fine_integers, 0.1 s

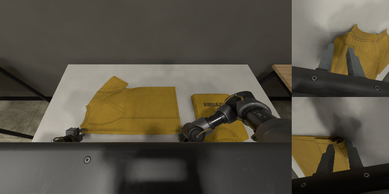R 281 -229 33, 55 0 -84, -84 0 -55, 26. L 281 405 33, 55 0 -84, 84 0 55, 26. Base. Head 0 60. Camera 117 0 772, 50 0 -87, 0 -100 0
28076,-22854,3253,-18902,18959,-5636,2560,28114,40498,3305,18926,18946,5633,2624,0,0,0,-7,10495

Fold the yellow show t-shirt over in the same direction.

26885,-22902,4117,-18888,18951,-5641,2860,26824,40501,4165,18924,18948,5651,2624,9,0,3,-12,10494
